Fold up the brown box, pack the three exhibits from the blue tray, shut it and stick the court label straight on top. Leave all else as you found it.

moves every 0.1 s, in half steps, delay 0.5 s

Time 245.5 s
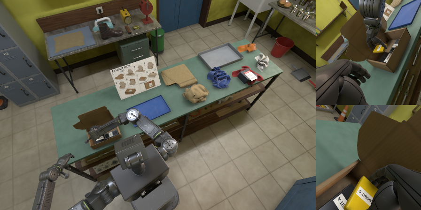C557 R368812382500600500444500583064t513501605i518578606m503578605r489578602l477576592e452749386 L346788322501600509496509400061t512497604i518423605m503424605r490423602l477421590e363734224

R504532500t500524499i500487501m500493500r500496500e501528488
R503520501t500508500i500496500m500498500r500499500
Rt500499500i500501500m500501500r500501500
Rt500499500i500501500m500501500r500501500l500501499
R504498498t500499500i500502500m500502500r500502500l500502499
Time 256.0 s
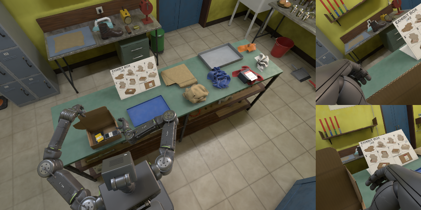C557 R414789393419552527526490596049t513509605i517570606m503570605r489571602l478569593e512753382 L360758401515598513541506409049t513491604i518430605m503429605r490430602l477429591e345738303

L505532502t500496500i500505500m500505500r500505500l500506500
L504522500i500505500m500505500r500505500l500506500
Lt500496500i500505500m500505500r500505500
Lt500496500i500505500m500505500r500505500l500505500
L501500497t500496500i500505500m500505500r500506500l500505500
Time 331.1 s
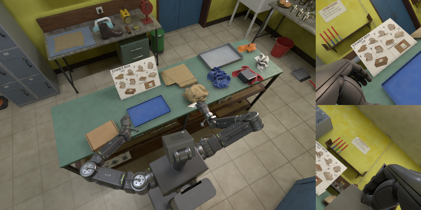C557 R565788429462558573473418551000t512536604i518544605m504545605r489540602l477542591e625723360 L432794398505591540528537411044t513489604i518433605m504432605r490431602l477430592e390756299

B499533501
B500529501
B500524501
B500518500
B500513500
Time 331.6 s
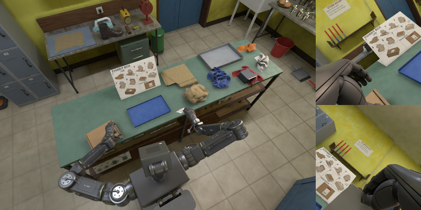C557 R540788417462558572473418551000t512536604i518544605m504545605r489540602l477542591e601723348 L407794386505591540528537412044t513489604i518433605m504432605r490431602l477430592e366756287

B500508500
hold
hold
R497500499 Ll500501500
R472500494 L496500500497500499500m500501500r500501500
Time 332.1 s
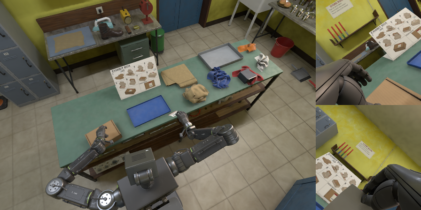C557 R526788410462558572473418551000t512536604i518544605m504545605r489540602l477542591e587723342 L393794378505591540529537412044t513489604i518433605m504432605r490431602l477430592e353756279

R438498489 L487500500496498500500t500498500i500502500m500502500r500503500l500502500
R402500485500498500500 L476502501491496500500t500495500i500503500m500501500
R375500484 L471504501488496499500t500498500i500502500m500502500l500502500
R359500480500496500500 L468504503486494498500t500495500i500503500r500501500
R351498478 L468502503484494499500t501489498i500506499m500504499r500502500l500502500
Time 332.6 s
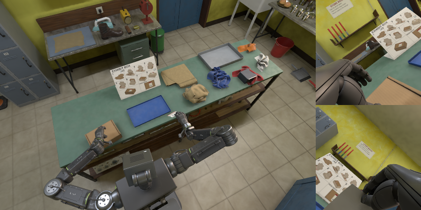C557 R525788409462558572473418551000t512536604i518544605m504545605r489540602l477542591e586723341 L392794378505592540528537412044t513489604i518433605m504432605r490431602l477431592e351756278

R349498477500496500500t501511496r500499500l500499500 L466502504485494501500t500499500i500501500m500501500
R347498478 L466502504485496501500t500494499i500504500m500503500r500503500l500502500
R344498477501496502500 L466502504487496500500t499504501i500499501
R342498478r501498499e377668550 L466504504486494498500t499502500i500501500r500502500l500503500
R342500478500496500500 L466504504486494498500t500499500i500501500m499500500r500502500
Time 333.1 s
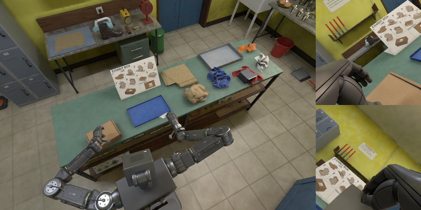C557 R504789407461558572473418551000t512536604i518544605m504545605r489540602l477542591e587739346 L388795378505594534531531410038t513485604i518435605m504435605r490434602l477433592e351755279

R344500477500494500500 L467504506485494501500t500499500m500502500r500503500l500503500
R344500477 L468504503485494501500t500497500i500502500m500501500
R344500477e338574525 L468502503485494501500t500491499i500505499m500502500r500502500l500502500
R344500477500496500500e337554519 L468502503487494500500t500501500i500501500m500500501
R345500474e339536511 L469502505487496500500t500494499i500504499m500502500r500502500l500502500
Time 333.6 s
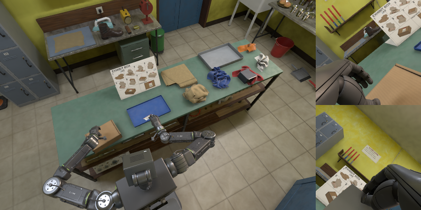C557 R472789404460558572472418550000t512536604i518544605m504545605r490539602l477541591e572778356 L380796379504597523534521408030t513481604i518439606m504438605r490437602l477436591e351752280

R347502473500496500500e343526500 L469504505487496500500t500503501i500500501
R349502470e347514491 L469502505485496501500t500498500i500501500r499503500l500502500
R353506463e353508481 L469502505485494501500t501490497i500505499m500504499
R357508454e357500472 L469502505487494500500t500500501i500502500m500504500r500502500l500502500
R365512448e367494465 L471502504487494500500t500497500i500503500m500501500
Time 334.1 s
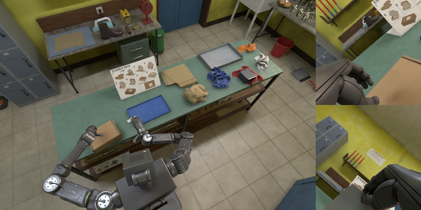C557 R439789400459558570471418550000t512536604i518544605m504545605r490538601l477541591e538798363 L373797380503599512538510408022t513476604i518443605m503440605r490441602l477439591e352750283

R375512445 L472502503487496500500t499505502i500499501m500500501r500501500l500502500
R398512451 L479502504488496499500m500501500
R426508462501498502500e429480476 L486500503m500502500
R459504476e460482492 L494500501496498500500
R483502489500498500500
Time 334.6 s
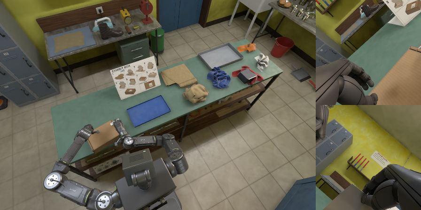C557 R406791394458558570470418550000t512536604i518544605m504545605r490538601l477541591e506802361 L366798382503600501541500409013t513471603i518447605m503444605r489444602l477441592e353749287

hold
hold
hold
hold
hold
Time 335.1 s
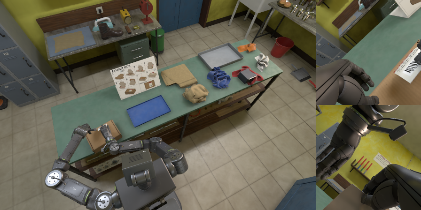C557 R385793385457557570470418549000t512536604i518544605m504545605r490538601l477541591e486799355 L361799382504600494544493410017t512475605i518446605m503445605r489445602l477443592e354748289

hold
R504498500t502511495i499491496m500497499r500501500 L504496500
hold
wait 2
R504514498e499498503
R503528496501502502500e498500501
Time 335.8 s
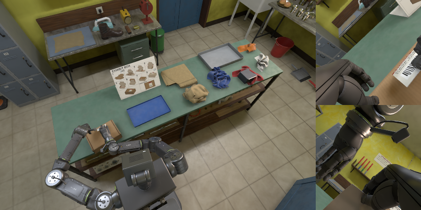C557 R384793385457558570470418549000t512536604i518544605m504545605r490538601l477541591e485799355 L361799382503600494544493410017t512476605i518446605m503446605r489445602l477443592e354748290

R507536492e500504496
R511536487503502501500e506512490
R515536481504502503500e511524478
R518538477506500504500e514532470
R518540477507500505500e516532469
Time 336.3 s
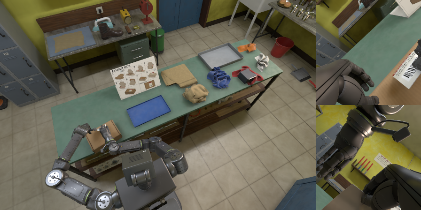C557 R385795385457558570470418549000t512536604i517544605m503546605r490539601l477541591e486799355 L361799382503600494544493410017t512476605i518446605m503446605r489445602l477443592e354748290

R517540480509500504500e515530468 L502498499
R515542481510500506500
R515542481510500506500
R513542482511500508500
R512540485513500507500
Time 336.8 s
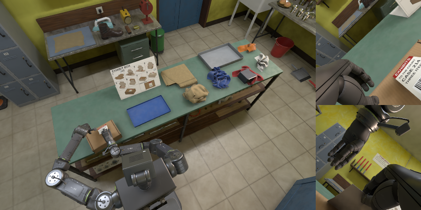C557 R387803382457555572472416547000t512536604i517543605m503546605r490539601l477541591e487802352 L361799382503600494544493410017t512476605i518446605m503446605r489445602l477443592e354748290

R510528488510500506500
R506514495
hold
hold
hold
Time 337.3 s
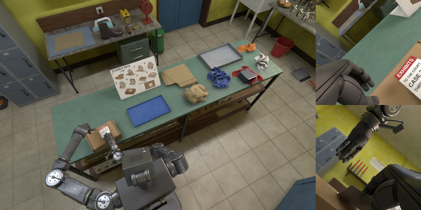C557 R389812378455547576476412541000t512536604i517543605m503546605r490540601l477541591e490808347 L361799382503600494544493410017t512476605i518446605m503446605r489445602l477443592e354748290

L522512511
L541524526e515508533
L559538540e524512555
Rt501511496i500492497r500497498e499500503 L567544547
L569548546
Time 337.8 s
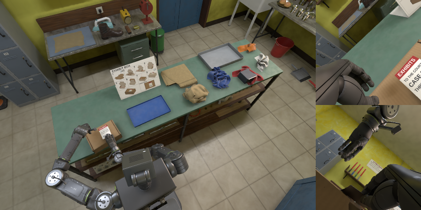C557 R390814377454544577477410537000t513535604i517543605m503545605r490541602l477541591e491809345 L361799382503600494544493410017t512476605i518446605m503446605r489445602l477443592e354748290

L568546544
L556546534
L542544525
L525538514
Rt500509497i499495498m500499500r501498499 L512532505
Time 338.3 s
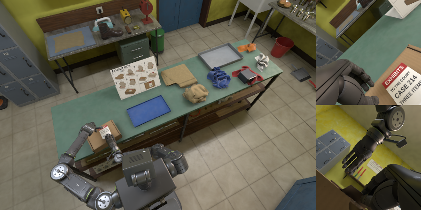C557 R390814377454544577477410538000t513535604i518543605m503545605r490541602l477541591e491809346 L370805389504600493544492410017t512476605i518446605m503446605r489445602l477443592e357749297

Rt500503499i500498499r500499500
Rt500499500i500501500m500501500r500501500l500501500 L504510498
Rt500499500i500501500m500502500r500502500l500502500
Rt500498500i500502500m500503500r500503500l500503500 Li500498500
Rt500497500i500503500m500503500r500503500l500503500
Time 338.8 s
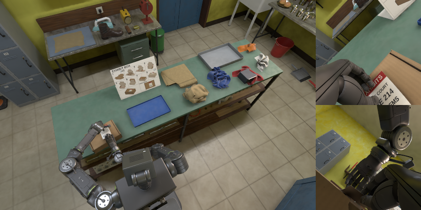C557 R390814377454544577477410538000t513535604i518543605m503545605r489540601l477541591e491809346 L379815395503600493544492411017t512476605i518446605m503446605r489445602l477443592e363754306

Rt500494500i500507500m500506500r500507500l500505500 Li500497501
Rt500490500i500508500m500507500r500508500l499510500 Lm500499501
Rt500490500i500507500r500508501
Rt500492500r500507501l501507500 Li500496502
Rt500493500l501505500
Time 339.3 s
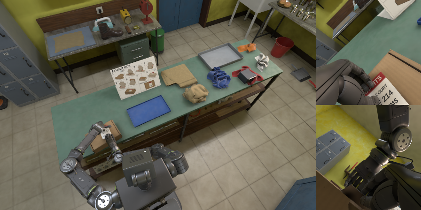C557 R390814377454544577477410538001t513533604i518545605m503547605r490543601l477543591e491808346 L380816396503600494544494410016t512476605i517447605m503446605r489445602l477443592e364755307

Li501495501m500498501
R506502495t500497500i499499500m500499500r500499500l500501500
R519500477500498500500t500503500r500495500l500495500e523518484 Li501494501
R537498458499490498500t500508498i499496499m500498499e546530481
R557496448495470496500t500512497i500494498m500497499e590528508 Li501492502m500497502
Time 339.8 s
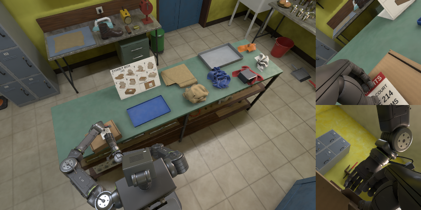C557 R390814378454544577478410538016t513525604i518554605m503554605r490553602l477554591e491808346 L380816396503600495544494410016t512476605i517448605m503446605r489445602l477443592e364755307

R569496451492448493500t500511497e621510543 Li501490503m500495503
R568502462490438489500i500496499m500497499r500503500l500504500e630490564 Li500490503
R560512472491440491500t499490503i500504502m500502501e615476562 Li500491502
R545530474492458493500m500502501
R533548476495474496500 Lm499496502
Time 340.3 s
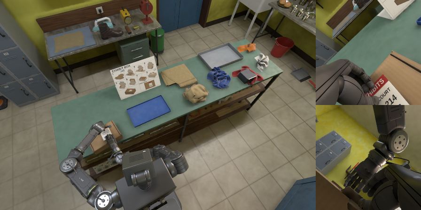C557 R393814374452545575475411538010t513530603i517552605m503553605r490550602l477551591e494811344 L380816396503600494544493410014t512476605i518450604m504448604r489445602l477443592e364755307

R519564481 Li500490502
R510570488 L499508498
R501562502 Lm500495501
R491546514 Li501490501m500495501
R483526524 Lm500495501
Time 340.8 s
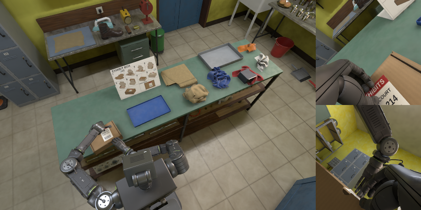C557 R404816366432552552458415531009t513530603i517551605m503552605r490553602l477555591e517810353 L380816395503600494544493410016t512476605i518447605m504447605r489445602l477443592e364755307

R480512531e477492512 L500508496
R485504523 L510508484
L521510467i500491502
R496500506r500502501 L534510449
Rr499504501 L544514437i501500501m500501500
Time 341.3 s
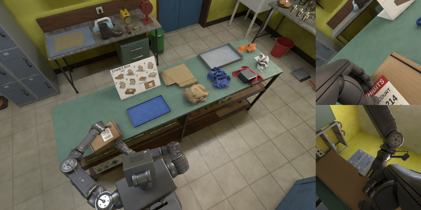C557 R405829364430553548456415529014t512526604i517552605m503552605r490553602l477555591e520812351 L380816395503600494544493410017t512476605i518446605m503445605r489445602l477443592e364755307

Rr499505502 L547514431i501508500m500503499
L547514431i500513499m500504499
Rm500501501r499506502 L543514435i500516498e489502479
Rr499507503 L537514445i499517498e492500484
Rm500502501 L525512460i500515497e495500491
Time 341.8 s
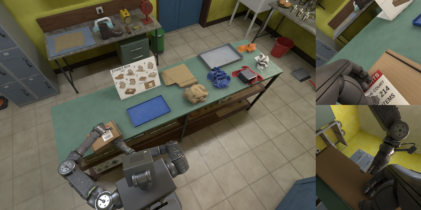C557 R403830368430553548456415529014t512526604i517552605m503552605r490550601l477555591e517811352 L383815390503600496544495410027t512476605i518431607m503441606r489445602l477443592e362755304

Rr499508503 L514508479i499512497e499502498
Rm500501500 L503496496e502496504
Rr499507502 L496484509i500500501e501486506
Rr499506501 L488480529i500495502e506486517
Rm500499500 L483484549i500494502
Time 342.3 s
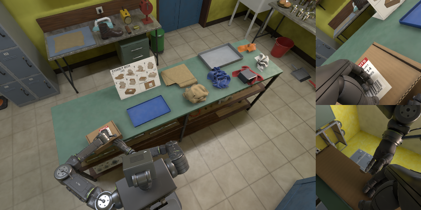C557 R403830368430553548456415529014t512526604i517552605m503552605r490550601l477555591e517811352 L392816378503600496544495410019t512476605i518443606m503445605r489445602l477443592e358756298

Rr500501500 L474488576
Rr500499500 L468494595
Rr501498499 L469496593
Rr501496499 L473500575
L482510548
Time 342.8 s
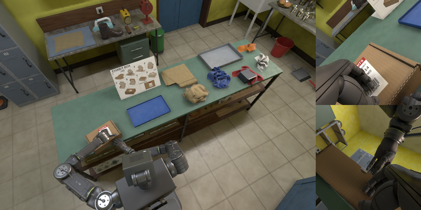C557 R402831368430553548456415529014t512526604i517552605m503553605r489557603l477555591e517811352 L392815379503600494544493410016t512476605i517449605m503446605r489445602l477443592e358755298

Rr500497499 L490518528
L495516512
Rr500499500
R502500499 L500508500
Li501497501
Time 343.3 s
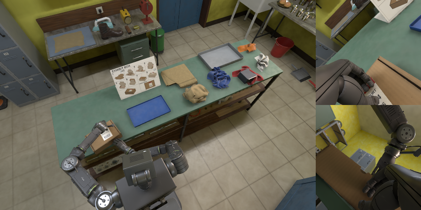C557 R402831369430553548456415529014t512526604i517552605m503552606r489555603l477555591e517812352 L386814397504600493544492411017t512476605i517446606m503446605r489445602l477443592e365755309

Li501496501m500498501
Li501495501
Li501494501m500497501
Li501493501m500496501
hold
Li500492502
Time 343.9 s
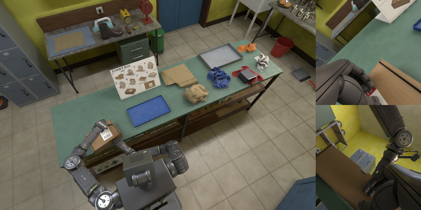C557 R403830368430553548456415529014t512526604i517552605m503552606r490553602l477555591e517812352 L384816400503600494544493410015t512476605i518449605m503447605r489445602l477443592e367757311

R500500500 Lm500496502
Li500492502m500496502
Lm500496502
Li500491502
Lm500495502
hold
Li501491502
L507508487i501491502
L520508469e489494488
L535510450i501491502
L545512439i501496501
L547514431i501503500m500503500
L549514430i500510499m500504499
L546514431i500514499
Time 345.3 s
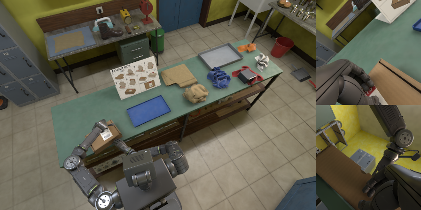C557 R403831368430553548456415529014t512526604i517552605m503552606r490553602l477555591e517812352 L385816399503600494544494410019t512476605i518444606m503443606r489445602l477443592e367757311

L542514438i500515498
L533512451i500515497
L520512469i499513497
L506502486i499508498
L496488497i499501500
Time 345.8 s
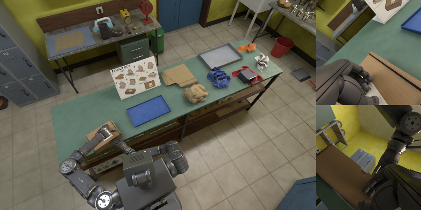C557 R403831368430553548456415529014t512526604i517552605m503552606r490553602l477555591e517811352 L393816387503600496544495410024t512476605i518433607m503444606r489445602l477443592e363756305

L480480508i500496501e496480497
L459482521
L434488534i500496501
L409492547
L401494549
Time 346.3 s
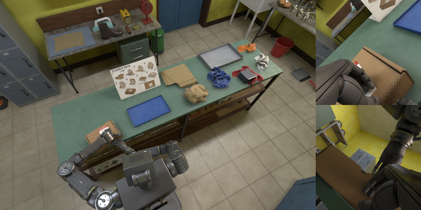C557 R402831368430553548456415529014t512526604i517552605m503552606r490553602l477555591e517811352 L398817380503600494544494410015t512476605i517451604m503446605r489445602l477443592e361757302

L412498543
L435506531
L461516520
L481518512
hold
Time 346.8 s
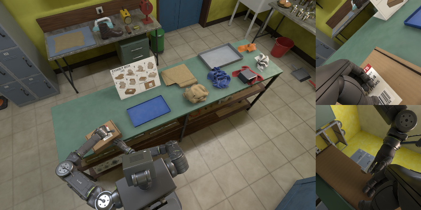C557 R402831368430553548456415529014t512526604i517552605m503552606r490553602l477555591e517811352 L386814387504600493544492410018t512476605i517446605m503445606r489445602l477443592e360754302

L506508490
L520508469e491496487
L532510450m500498501
L543510435i501500500
L547510431m500499500
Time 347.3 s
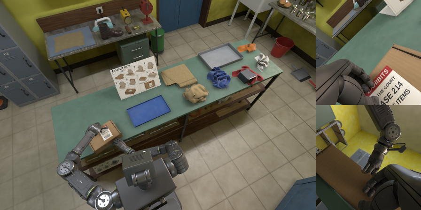C557 R402831368430553548456415529014t512526604i517552605m503552606r490553602l477555591e517811352 L374816393504600494544493410016t512476605i517447605m503447605r489445602l477443592e361755303

L549510430m500499500
L547510433i500502500
L543510440
L532510452
L520508469
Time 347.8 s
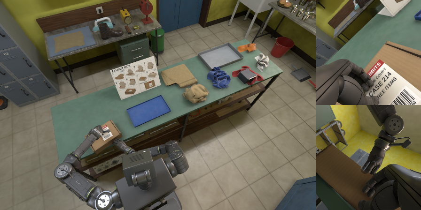C557 R402831368430553548456415529014t512526604i517552605m503552606r490553602l477555591e517811352 L379816385503600495544494410018t512476605i518444605m503445605r489445602l477443592e359755299

R507496492 L508498485i500502500m500501500
R518492477 L502482495i500503500
R527484473497502499500t500498500i500502500m500502500r500502500l500502500 L495466496t500502500i499501500m500499500r500499500l500499500e496476497
R529478478496504497500 L488452495m500499500
R528470493495506496500t500496500i500505500m500505500r500505500l500504500 L479454490t500504500i500495500m500496500r500496500l500496500
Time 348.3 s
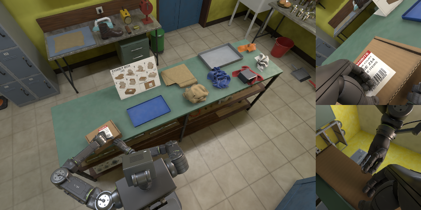C557 R403831368430553548456415529014t512526604i517552605m503552606r490553602l477555591e517811352 L387816374503600495544494410019t512476605i518444605m503445605r489445602l477443592e356756292

R526464507495508494500 L471458488
R525460518495510494500t500496500i500505500m500505500r500504500l500504500 L464464487t500504500i500495500m500496500r500496500l500496500
R527458522494512492500t500496500i500504500m500504500r500504500l500504500 L461466486t500504500i500496500m500497500r500497500l500496500
R528456524494514492500t500495500i500504500m500504500r500504500l500504500 L460468484t500504500i500496500m500496500r500497500
R528454524494514492500t500495500i500504500m500504500r500505500l500505500e509484522 L460466484t500504500i500496500m500496500r500496500l499496500
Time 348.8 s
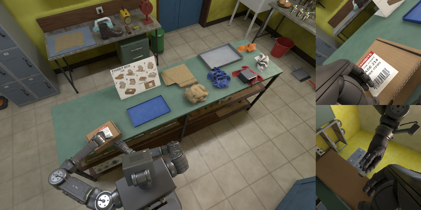C557 R406828365431555548455416531017t512524604i517554605m503554606r490555602l477557591e520812351 L386811372503600494544493410020t512477605i517446605m503444605r489444602l477442592e355753291

R525454523494512492500t500496500i500503500m500504500 L460466484i500497500r500496500
R525454523493512490500t500495500i500505500m500505500r500505500l500505500 L460466484t500505500i500495500m500495500r500495500l500495500
R526454525493512490500 L460466484
R527456522493514490500t501494500i500506500m500505500r500505500l500504500 L460466484t501506500i500495500m500495500r500495500l501496500
R528456524494514492500t501496500i500503500l500504500 L463468485t501503500i500497500r500497500l500497500
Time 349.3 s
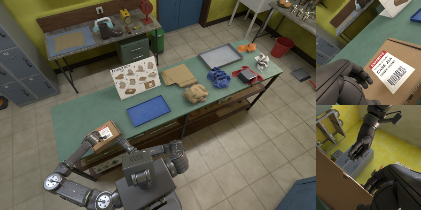C557 R412820369438561550454421539030t512518604i517561605m503561606r489561602l477563591e524810353 L378804370503600494544493410032t512483605i518438605m503438605r489438602l477436592e352749285

R527458522494512492500t500494500i500505500m500505500r500505500l500506500 L463468485t500505500i500495500m500495500r500495500l500495500
R521466519495510494500t500496500 L469474489
hold
R506490504
hold
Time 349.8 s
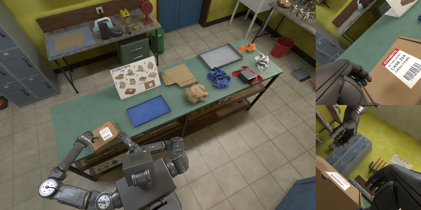C557 R418810374448567552452426548044t512511604i517568605m503568606r489568602l477569591e526807358 L369797367503600494544493410045t512489605i518432605m503432605r489432602l477430592e350747278

hold
hold
L518514477513504507500r500501500l500501500
L535532455527508513500t501495500i500503500m500502500r500502500l500502500
L555552429543514518500t500499500i500502500
